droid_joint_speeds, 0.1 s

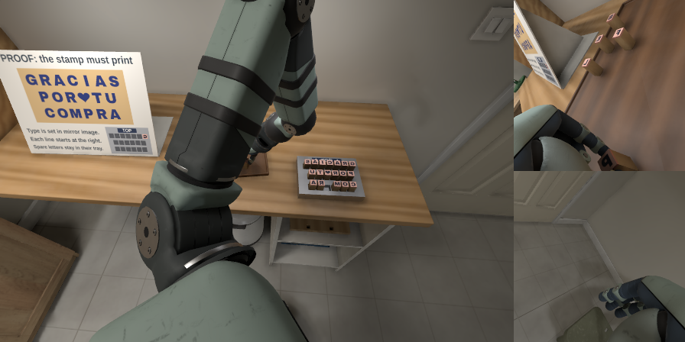R joints 170 65 38 136 82 1 -11, 398 -340 203, 0 0 -100, 94 -35 0, 81, tips 13 -10 103, 18 89 104, 3 90 105, -11 90 102. L joints 140 19 -11 127 45 -19 98, 286 442 41, 0 1 -100, 64 -77 0, 7, tips 13 -25 105, 13 -52 106, 5 -37 63, -8 -34 55. Torso joints 717. Base. Head 58 54. Camera 92 61 580, 31 49 -81, 85 -53 0

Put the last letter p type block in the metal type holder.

[0.00, 0.00, 0.00, 0.00, 0.00, 0.00, 0.00, 0.00, 0.000, 0.000, 0.000, 0.000, 0.000, 0.000, 0.000, 0.000, 0.000, 0.000, 0.000, 0.000, 0.00, 0.00, 0.00, 0.00, 0.00, 0.00, 0.00, 1.00, 0.008, -0.050, -0.009, 0.009, 0.049, -0.007, 0.000, 0.000, 0.000, 0.000, 0.000, 0.000, 0.000, 0.000, 0.000, 0.00, 0.00, 0.00]
